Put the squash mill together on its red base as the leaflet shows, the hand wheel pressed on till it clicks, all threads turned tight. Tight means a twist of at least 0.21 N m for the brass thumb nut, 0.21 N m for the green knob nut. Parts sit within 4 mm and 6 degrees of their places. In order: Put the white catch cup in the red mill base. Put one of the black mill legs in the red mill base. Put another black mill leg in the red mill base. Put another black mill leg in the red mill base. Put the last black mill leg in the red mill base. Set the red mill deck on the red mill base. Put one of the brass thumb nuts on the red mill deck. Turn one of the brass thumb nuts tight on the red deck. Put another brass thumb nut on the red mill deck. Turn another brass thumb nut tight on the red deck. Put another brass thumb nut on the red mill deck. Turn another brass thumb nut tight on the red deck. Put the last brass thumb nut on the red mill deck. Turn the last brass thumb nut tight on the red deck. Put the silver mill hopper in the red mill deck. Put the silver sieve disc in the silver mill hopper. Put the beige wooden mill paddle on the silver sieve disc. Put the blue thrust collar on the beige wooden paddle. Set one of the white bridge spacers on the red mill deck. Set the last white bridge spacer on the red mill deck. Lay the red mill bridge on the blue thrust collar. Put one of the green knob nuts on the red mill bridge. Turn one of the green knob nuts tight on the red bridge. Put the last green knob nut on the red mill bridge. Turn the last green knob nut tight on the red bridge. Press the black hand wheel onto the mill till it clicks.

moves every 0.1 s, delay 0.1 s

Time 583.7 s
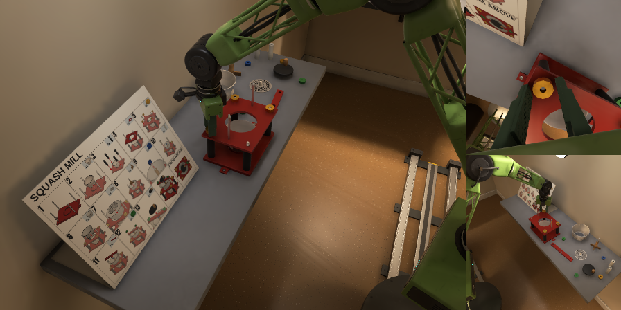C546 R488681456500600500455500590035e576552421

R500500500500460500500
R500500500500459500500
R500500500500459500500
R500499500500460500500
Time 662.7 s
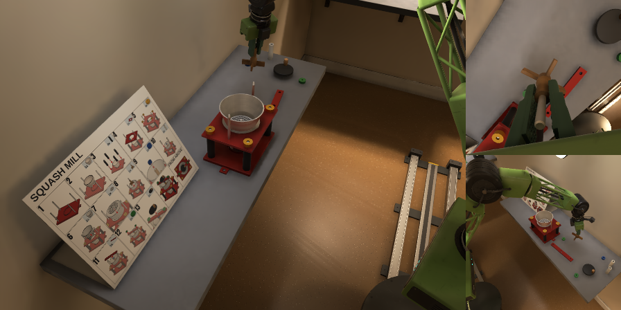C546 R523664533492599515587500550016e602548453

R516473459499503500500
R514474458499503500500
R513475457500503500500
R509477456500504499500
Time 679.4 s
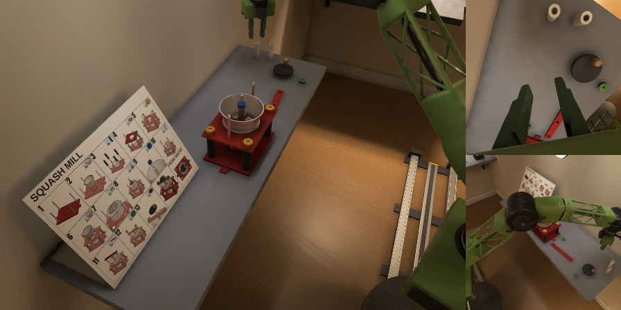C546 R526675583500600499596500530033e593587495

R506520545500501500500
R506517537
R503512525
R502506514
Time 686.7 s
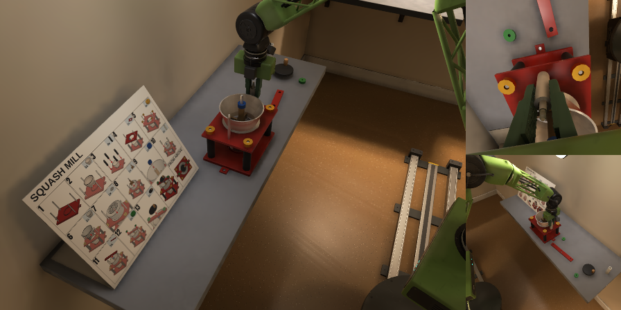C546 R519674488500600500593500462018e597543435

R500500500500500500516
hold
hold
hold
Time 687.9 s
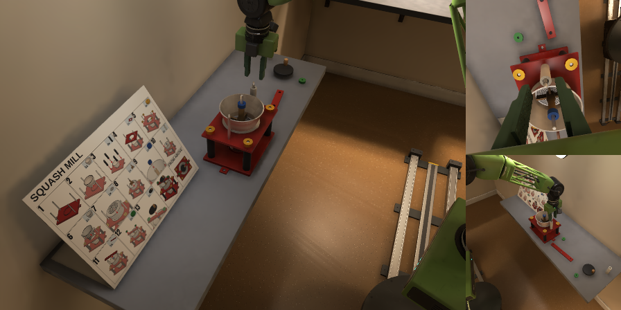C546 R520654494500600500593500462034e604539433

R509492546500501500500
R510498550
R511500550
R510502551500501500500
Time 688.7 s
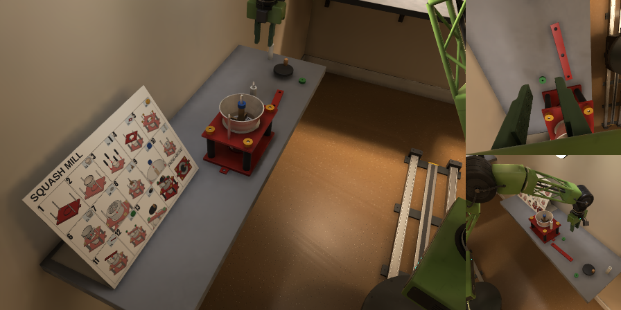C546 R529654537500600499592500460034e604550458

R509513549
R509515548
R510517547500501500500
R510520547
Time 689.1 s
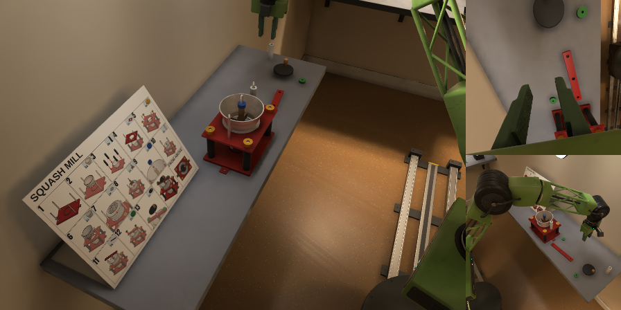C546 R534661558500600499591500459034e602560473

R509522546501501500500
R509523545
R509524544
R509525544500501500500
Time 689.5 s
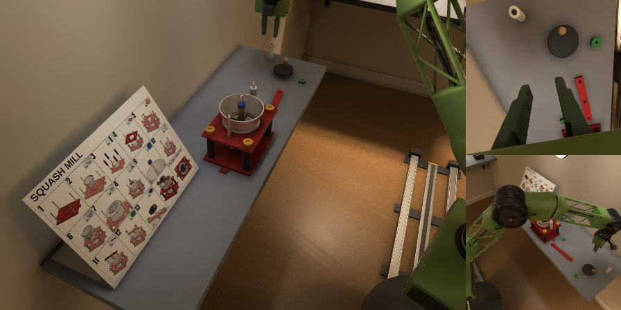C546 R538671578500600500591500458034e601573488

R509525544
R509524542
R508522539
R505516529501501500500
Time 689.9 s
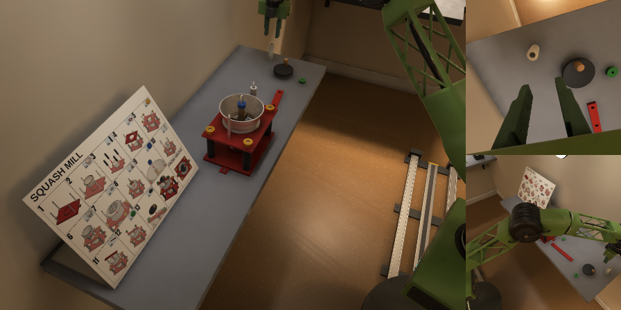C546 R542681596500600499591499458034e601588502

R503510518
R501503508
hold
R500500500
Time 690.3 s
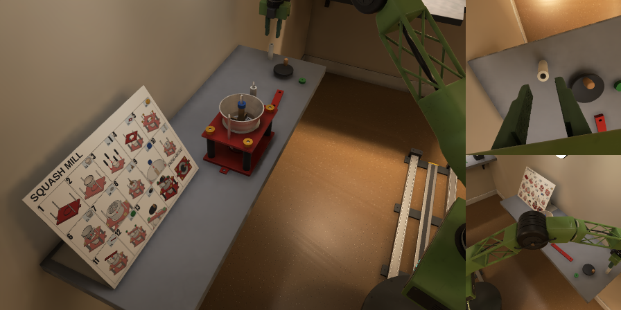C546 R543684601500600500590500457034e601593506

hold
R500502500
R500507500
R500514500
R500523500500500501500
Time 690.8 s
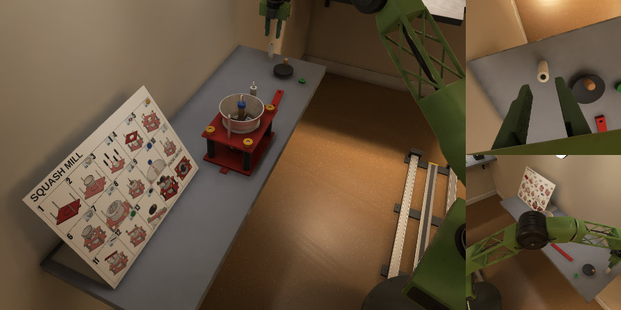C546 R543686601500600500590500457034e600593506

R500529500
R500528500
R499524500
R500517499
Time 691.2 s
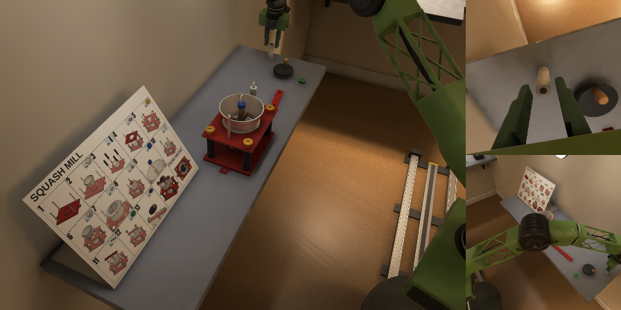C546 R543698601500600500590500457034e599597508

R500511500
R500505500
hold
hold
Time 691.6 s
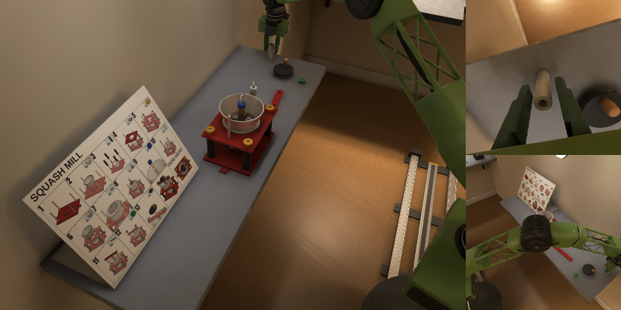C546 R543702601499600500590500457034e599598509

R500500500500500500466
hold
hold
hold
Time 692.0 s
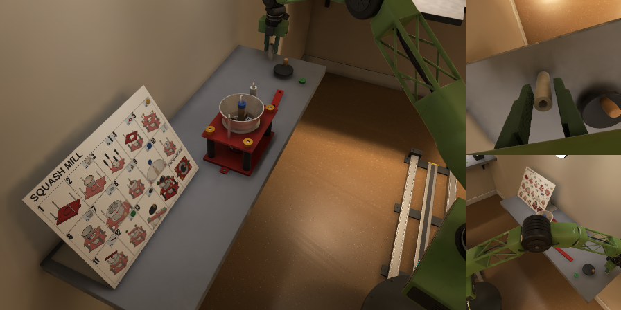C546 R543702601499600500590500457019e599598509

hold
hold
hold
hold
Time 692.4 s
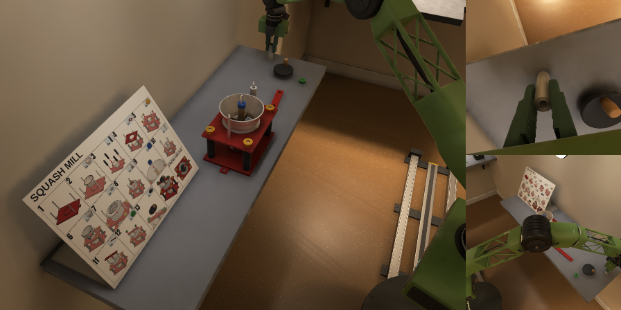C546 R543702601499600500590500457018e599598509

R500489499
R501479496
R503470484
R504468470
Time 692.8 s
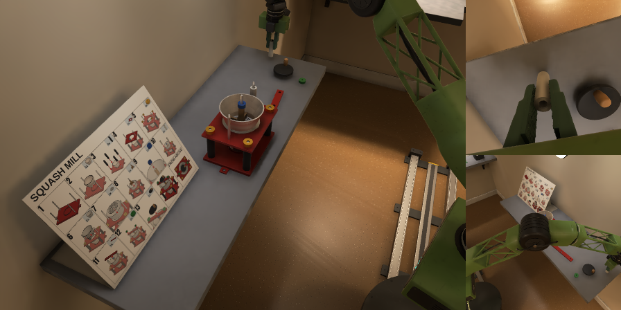C546 R543694599499600500590501457018e600592505

R506468459
R507472455
R508475453
R507475452
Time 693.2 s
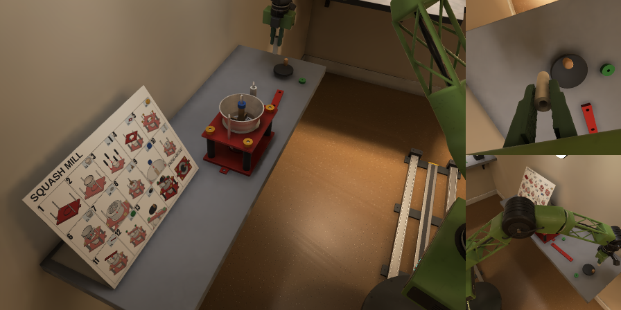C546 R546682579499600501590501457018e605573490

R507475453
R507474453
R508474453
R506475453
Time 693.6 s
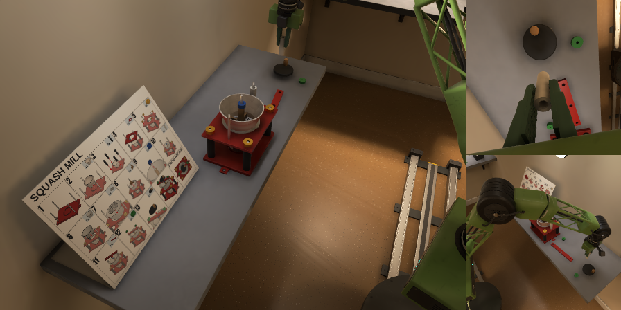C546 R549671558499600500590501457018e610557474

R505476453
R504476451
R502477451
R499478451
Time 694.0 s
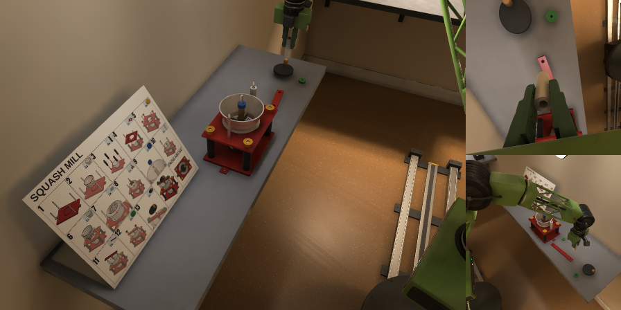C546 R551660537499600500590501457018e615544457

R496479451
R494480451
R491482451500501500500
R487484450
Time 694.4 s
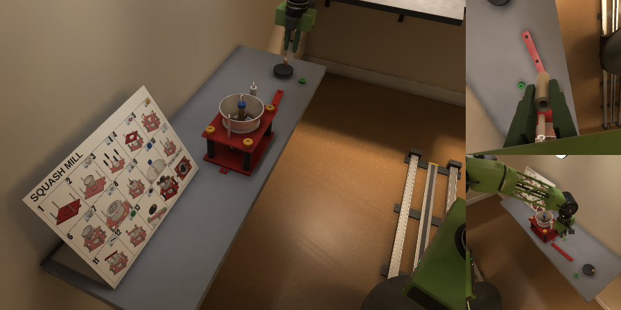C546 R548652515499600501590501456018e619535441

R484485451
R480488452499500500500
R476491453
R473493454
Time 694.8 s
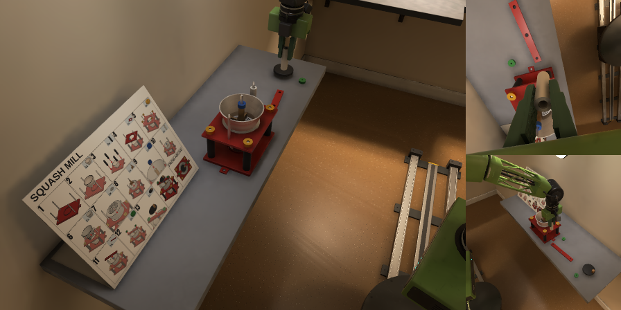C546 R539646494499600501590501456018e619531428

R470495456
R467498459
R465500460
R464500460
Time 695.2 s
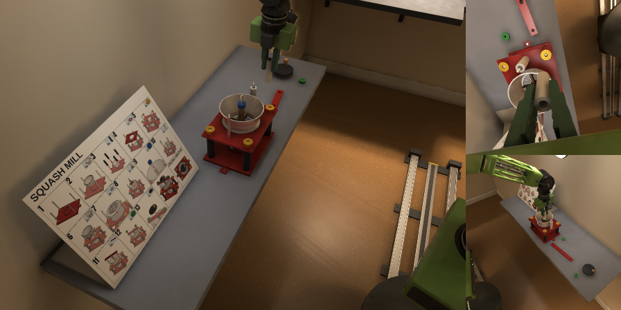C546 R525645475500600500590500456018e614531420

R464500460
R464500461
R465500461500501501500
R468500464
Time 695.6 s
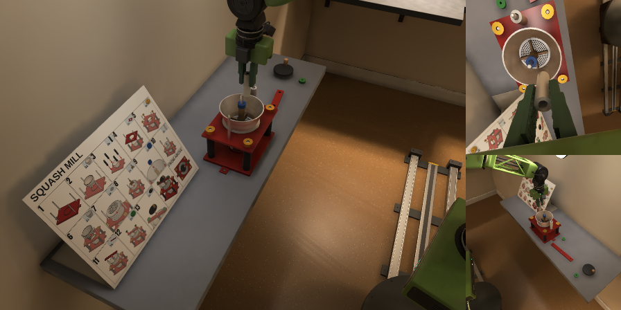C546 R509645458499600501590501455018e605533414

R476500473
R485500484
R493499493
R498500498
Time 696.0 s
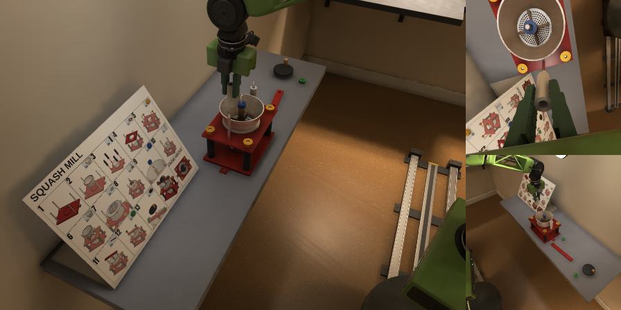C546 R502645450499600501589501455018e601535411

hold
hold
R499509499499500500500
R498518499
R498519499499500499500
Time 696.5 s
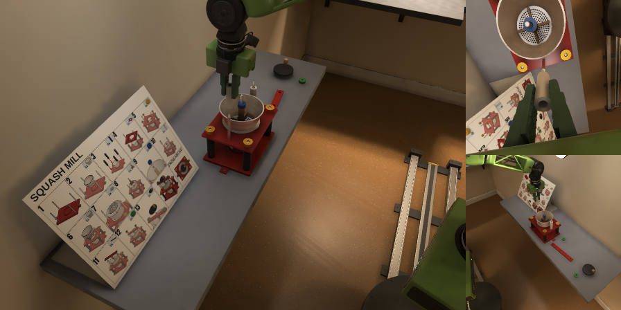C546 R501648449499600500589501455018e599536412

R500515499
R501517500
R501522501
R500527500
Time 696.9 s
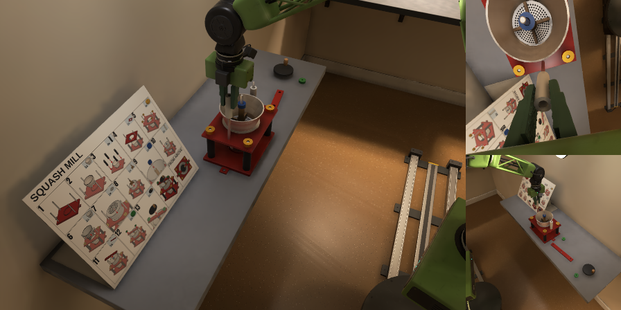C546 R501656449500600499589500455018e596538413

R500532500
R499533500
R499530500
R500522500
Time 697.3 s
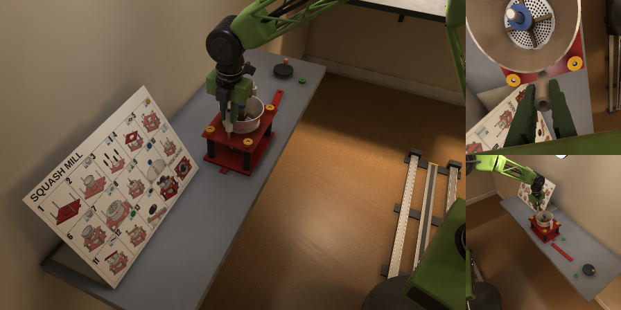C546 R501669449500600499589500455018e590541416

R500514500
R501506500
hold
hold
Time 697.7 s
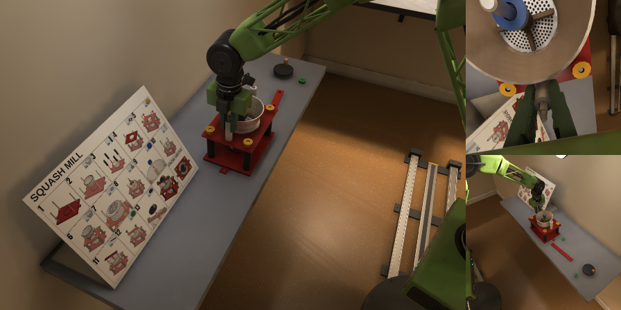C546 R501674449499600499589500455018e588542416

hold
R500501500500500500516
hold
hold
hold
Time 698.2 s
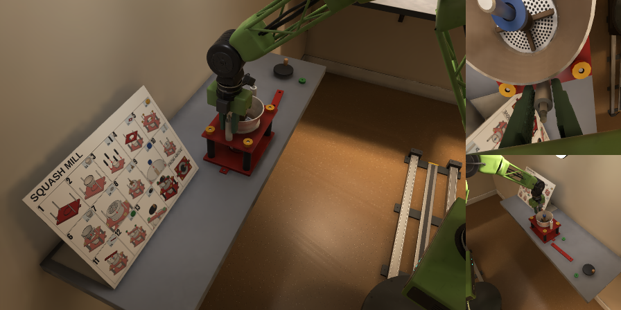C546 R501675449500600499589500455034e588543416

R500494500
R500485500
R500473500
R500463501
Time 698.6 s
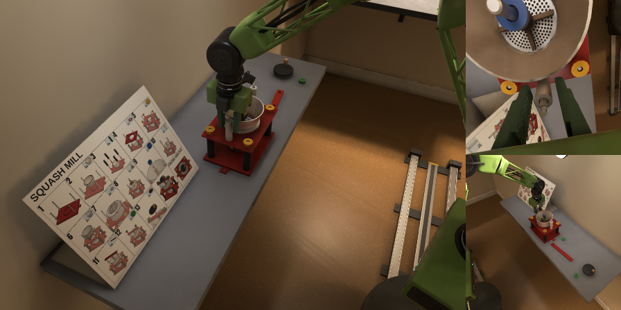C546 R501670449500600499589500455034e591540415

R504461507500500500504
R510467517500499500500
R515477530500498500500
R520489540500498500500
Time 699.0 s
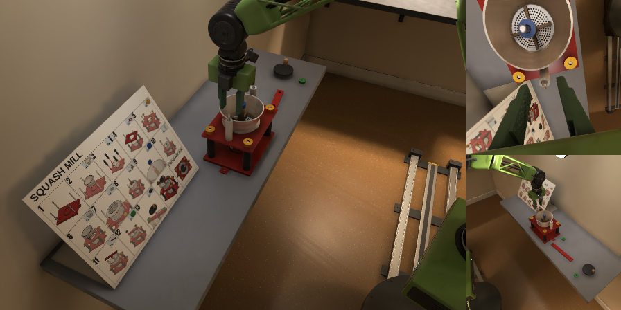C546 R504655455499600499590500456038e599536416

R524496545500498500500
R524499546500498500500
R524500546501498499500
R524501546501498499500
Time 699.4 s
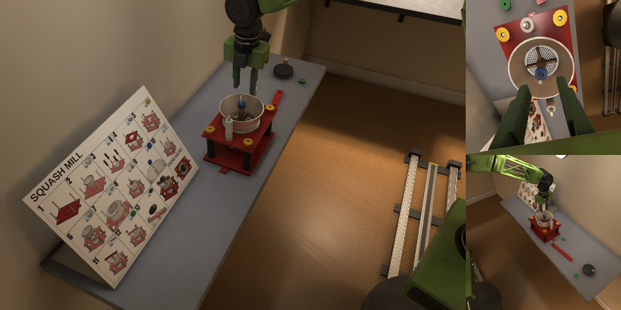C546 R514653474499600499591500459038e604536425

R524504546500498500500
R524509545500498500500
R523515544501497500500
R522519542
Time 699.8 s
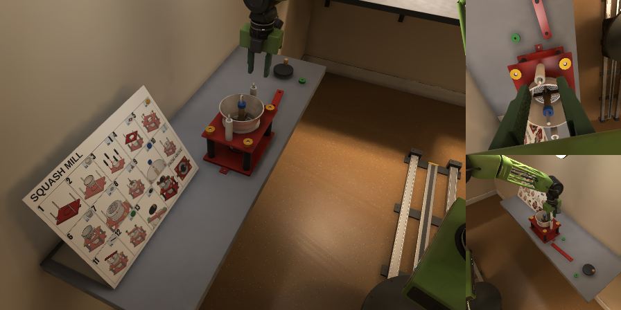C546 R525656494500600499593500462038e607538435

R521525540500498499500
R519530538500498499500
R518533535501498500500
R517536532
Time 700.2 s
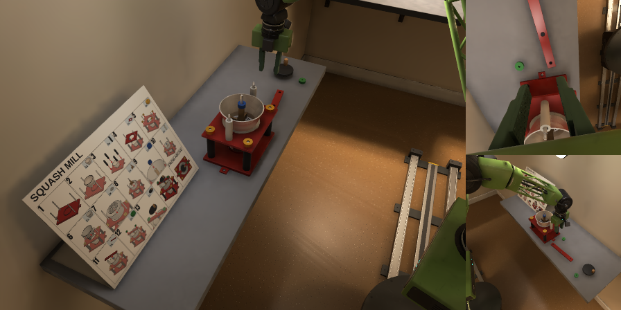C546 R534667511500600499594499465038e606543447

R516539529500499500500
R514543527500499500500
R513542524501499500500
R511541522501499500500
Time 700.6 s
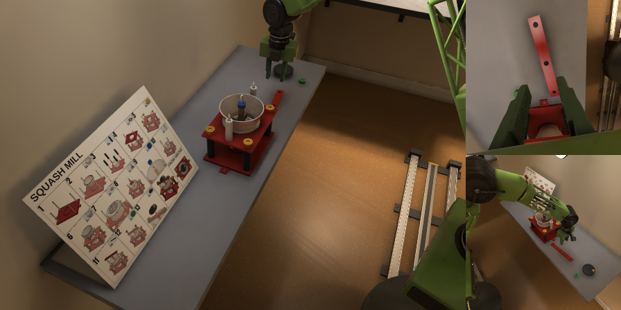C546 R541685524500600499594500467038e603551460

R509535517500499500500
R506524511
R503513505
R501505502
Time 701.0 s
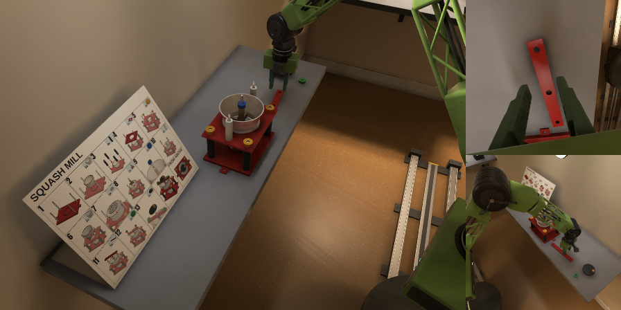C546 R544698530500600499595500468038e601557467

hold
hold
R500500500
R500504500
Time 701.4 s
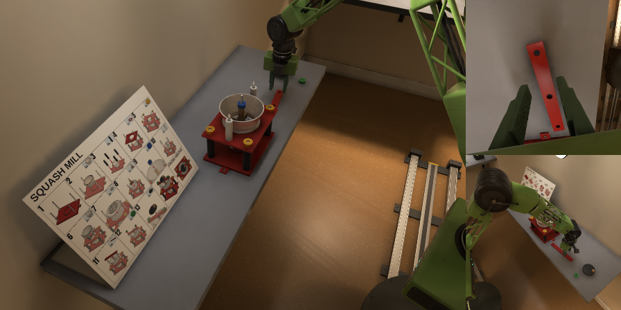C546 R544699531500600499595500468038e601557467

R501511500
R501518500501499500500
R500522500
R499520500
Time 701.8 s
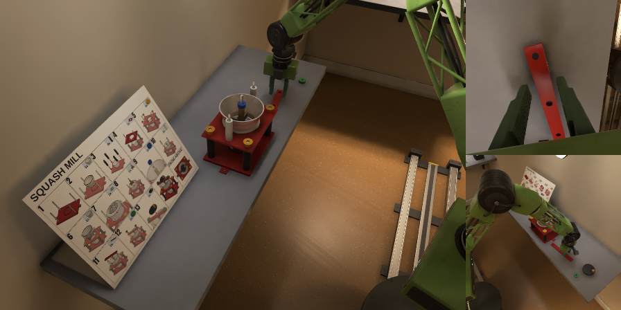C546 R545706531500600500595500469038e598560470

R500515501
R501508500
hold
hold
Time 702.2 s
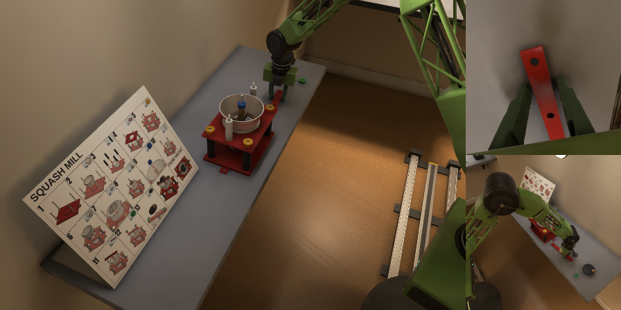C546 R545710531500600500595500469038e597562471

R500500500500500500462
hold
hold
hold
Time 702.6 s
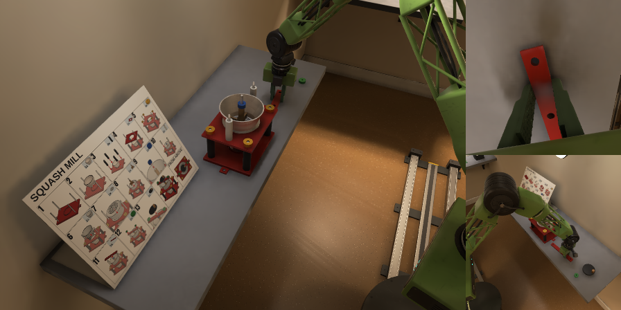C546 R545710531500600500595500469026e597562471

hold
hold
hold
hold
R500489500
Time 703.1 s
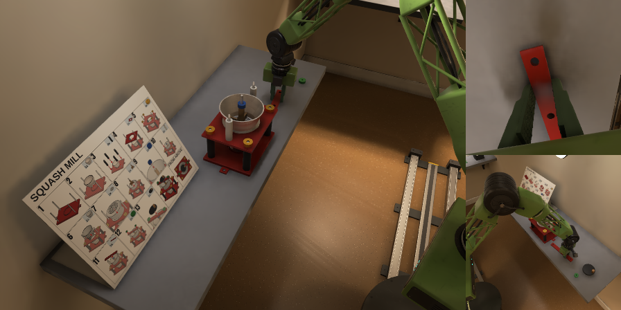C546 R545710531500600500595500469025e597562471

R499476500
R499461499
R499452498
R498446496
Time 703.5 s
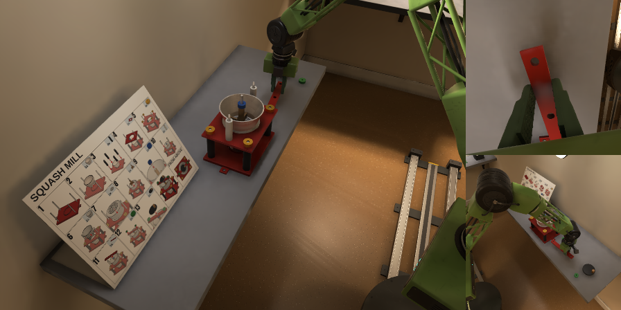C546 R544695530500600500595500469025e602555465

R497445494500501500500
R495447492
R494446488
R490449484499501500500
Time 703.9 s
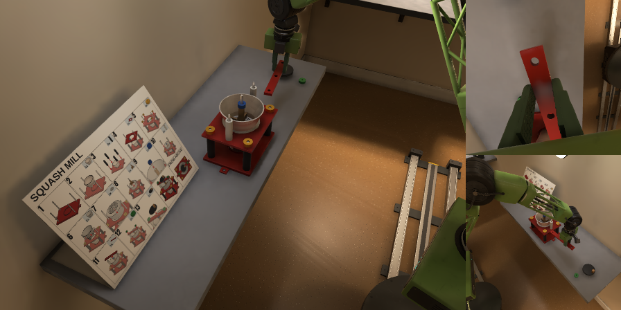C546 R542671527500600501595500468025e609546454

R488452479
R484458472500502500500
R480465464500502500500
R476477458500502500500
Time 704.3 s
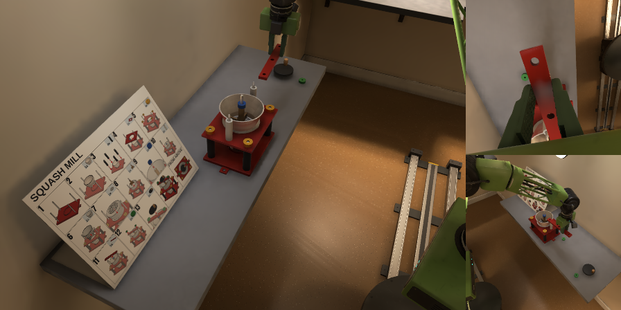C546 R535652514500600501594500465025e611539443

R474488455500503500500
R473495453499503500500
R473499453499503500500
R474500454
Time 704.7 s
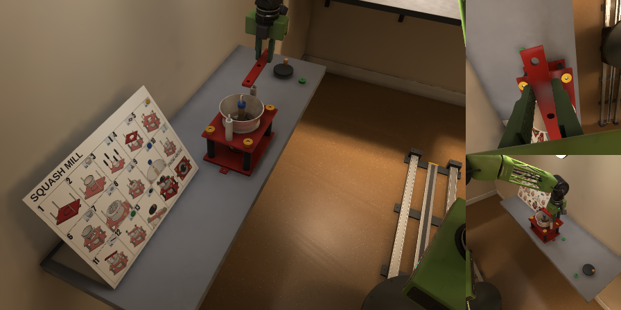C546 R524649494500600501592500461025e608537432

R476500456500502500500
R482500467
R488500479499501501500
R495499491499501501500
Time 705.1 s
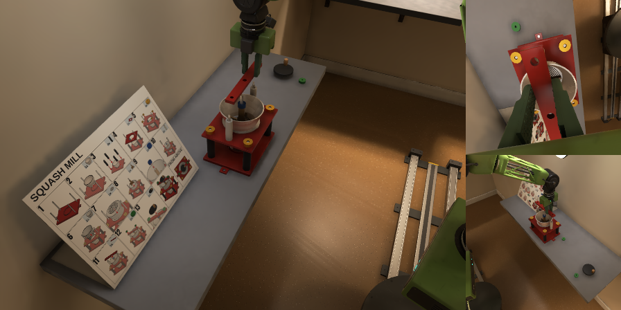C546 R515649480500600501591500459025e604536425

hold
hold
hold
R499510500
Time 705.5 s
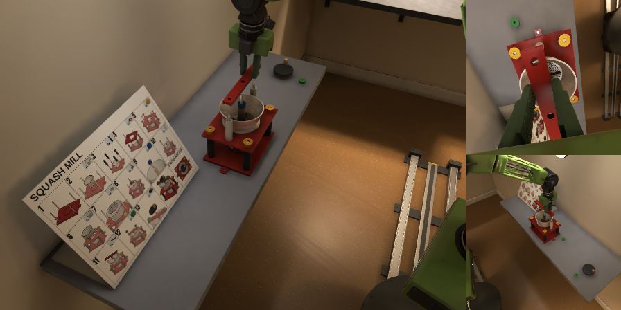C546 R515649479500600501591500459025e605536425

R499519500
R499521500
R501517499
R500514500
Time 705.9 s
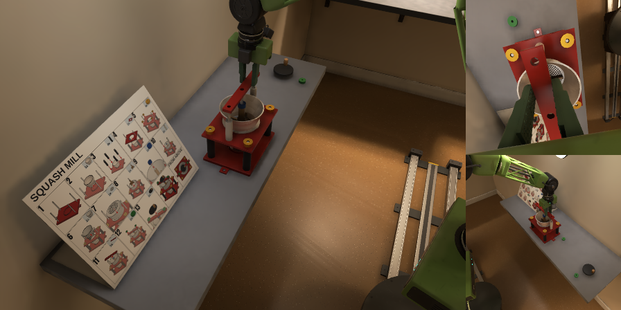C546 R515657479500600501591500459025e602538426

R500513500
R500511500
R500510500
R500510500
